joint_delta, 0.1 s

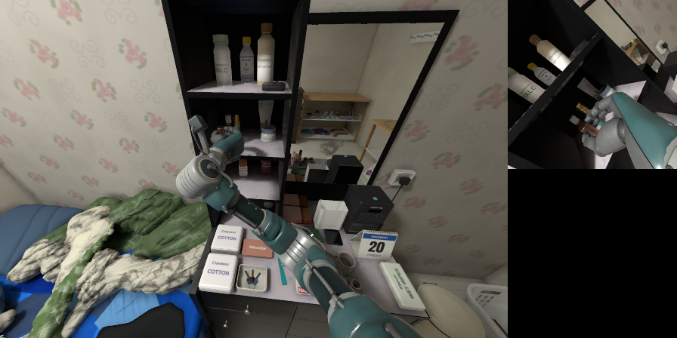R joints 54 9 -42 110 -36 -98 133, 643 -61 778, 99 17 -4, 17 -99 -1, 16, tips 15 29 124, 24 59 125, 6 60 125, -10 41 56, -22 42 51. Torso joints 698. Base. Head -15 34. Camera 140 -25 978, 80 -21 -56, -26 -97 0

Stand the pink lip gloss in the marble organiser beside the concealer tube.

R485482479543467456482485t501512497i499494498m500494498r500502499l500500500 B500500500
